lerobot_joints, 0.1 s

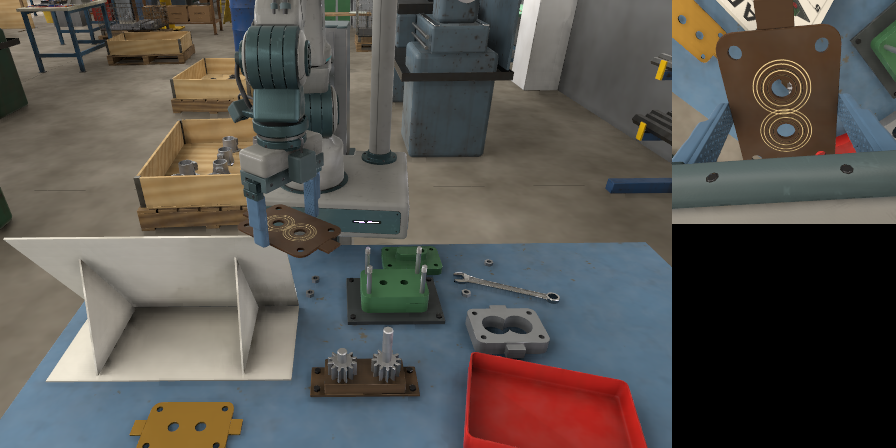R joints -11 11 -7 115 2 54 125, 475 32 301, 0 0 -100, -84 54 0, 92. Torso joints 605. Base. Camera 1039 165 635, -86 -10 -51, -11 99 -1
{"j1.pos": -11.1, "j2.pos": 11.4, "j3.pos": -7.5, "j4.pos": 114.9, "j5.pos": 1.7, "j6.pos": 53.9, "j7.pos": 125.3, "grip.pos": 83, "t1.pos": 604.8, "forward.pos": 0.0, "left.pos": 0.0, "turn_left.pos": 0.0}

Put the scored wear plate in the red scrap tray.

{"j1.pos": -15.9, "j2.pos": 14.3, "j3.pos": -4.8, "j4.pos": 112.1, "j5.pos": 1.3, "j6.pos": 53.7, "j7.pos": 129.7, "grip.pos": 74, "t1.pos": 604.9, "forward.pos": -0.1, "left.pos": 0.0, "turn_left.pos": 0.0}
